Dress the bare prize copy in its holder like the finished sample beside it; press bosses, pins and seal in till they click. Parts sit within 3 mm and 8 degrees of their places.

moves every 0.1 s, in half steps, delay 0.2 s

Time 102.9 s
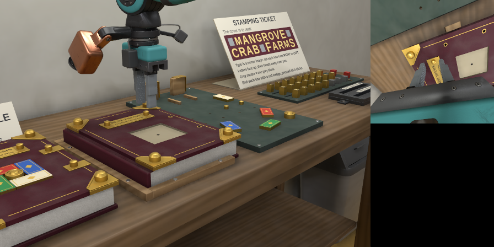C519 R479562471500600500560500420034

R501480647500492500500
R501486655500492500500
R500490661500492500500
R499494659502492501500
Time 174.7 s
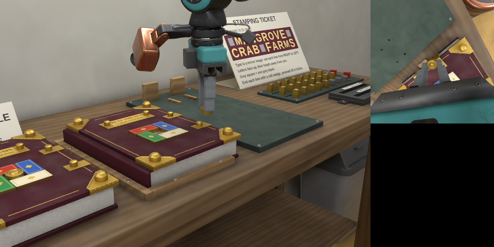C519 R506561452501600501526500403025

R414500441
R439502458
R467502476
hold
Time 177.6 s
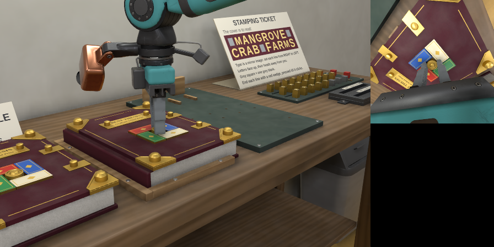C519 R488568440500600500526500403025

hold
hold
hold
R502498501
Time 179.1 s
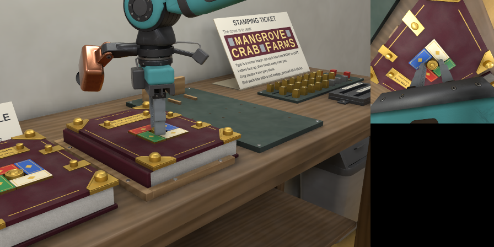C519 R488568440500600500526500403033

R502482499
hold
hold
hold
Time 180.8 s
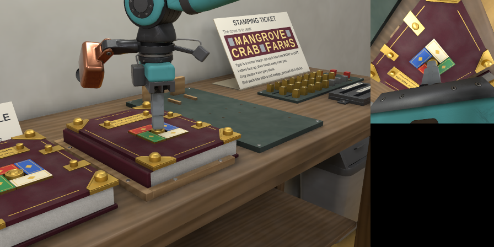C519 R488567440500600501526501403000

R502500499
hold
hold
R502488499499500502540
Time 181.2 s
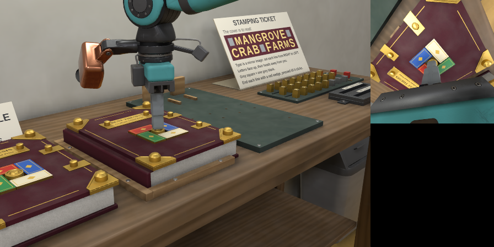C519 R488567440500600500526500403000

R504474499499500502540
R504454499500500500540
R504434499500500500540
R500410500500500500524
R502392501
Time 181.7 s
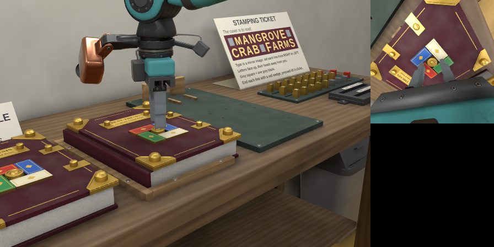C519 R488562440500600500526500403056

R502380501
R502380499
R502398499
R502422499
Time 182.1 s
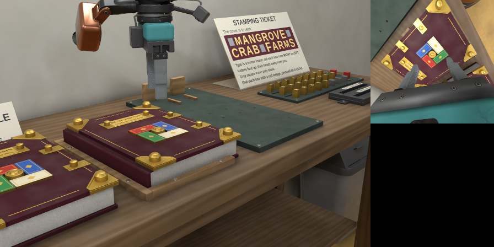C519 R488544440500600500526500403070

R502456501
R502478501
hold
hold
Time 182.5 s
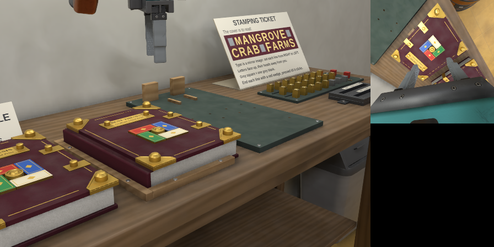C519 R488532440500600500526500403070

hold
hold
hold
hold
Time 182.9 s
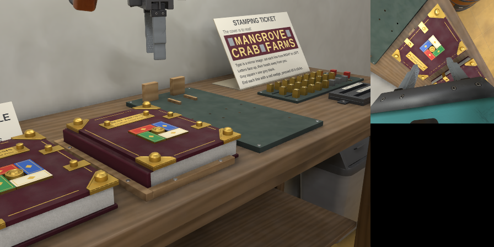C519 R488532440500600500526500403070

hold
hold
hold
hold
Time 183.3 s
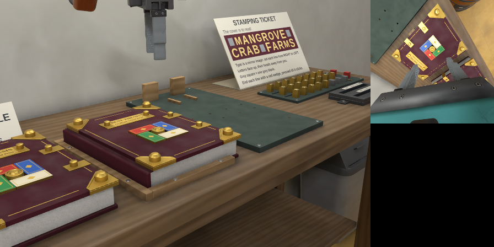C519 R488532440500600500526500403070

done
